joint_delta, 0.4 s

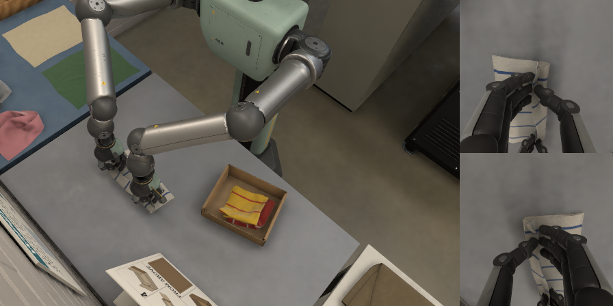R joints 103 16 -124 80 -61 16 -17, 612 -122 33, 3 0 -100, -99 15 -3, 0, tips 0 -6 145, 23 13 147, 0 11 149, -23 12 147. L joints 101 6 -121 69 -64 18 -33, 625 50 34, 4 -1 -100, 99 -15 4, 0, tips 0 5 145, 23 -12 146, 0 -11 149, -23 -13 147. Torso joints 680. Base. Camera 903 499 1202, -44 -26 -86, -62 78 8

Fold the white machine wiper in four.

R498496498490498509495514t500485499i500502500m500504497r500503500 L498489495482495511493516t500516500i500496500m500495496r500497500 B500500500
